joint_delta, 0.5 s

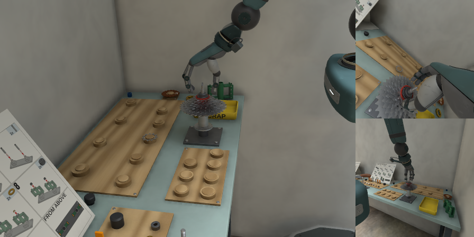R joints 2 15 139 -12 2, 491 0 159, 2 2 -100, 100 -6 2, 51, tips 16 14 124, 24 80 126, 7 79 126. Torso joints 630. Base. Camera 329 951 533, 22 -87 -44, -97 -22 -5

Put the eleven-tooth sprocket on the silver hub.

R485464458578497510t500495500i500505500m500505500 B500500500
